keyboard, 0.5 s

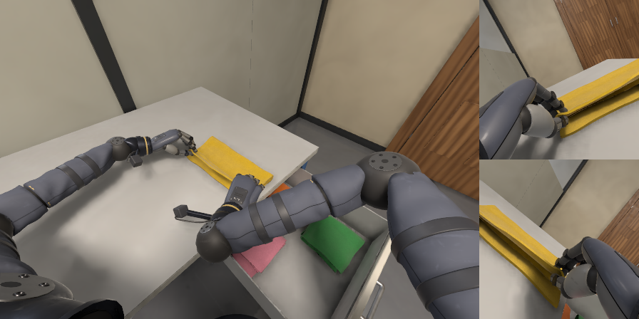R 14 459 347, 20 80 56, 33 -59 73, 0, tips 17 43 123, 21 60 126, 4 56 125, -12 55 122, -28 57 109. L -172 461 520, 61 77 20, -58 60 -55, 0, tips 16 -40 124, 21 -56 126, 4 -54 125, -13 -53 122, -28 -55 109. Base. Head 16 44. Camera 1289, 0 69 72, 100 0 0

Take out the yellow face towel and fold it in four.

R> r1 w1 k2 q2 j1 z23 thumb -1 -7 0 index 0 7 0 middle 0 6 0 ring 0 6 0 little 0 5 0 L> r2 w1 k2 j2 z21 thumb 0 5 1 index 0 -2 -1 middle 0 -5 0 ring 0 -6 -1 little 0 -6 -1
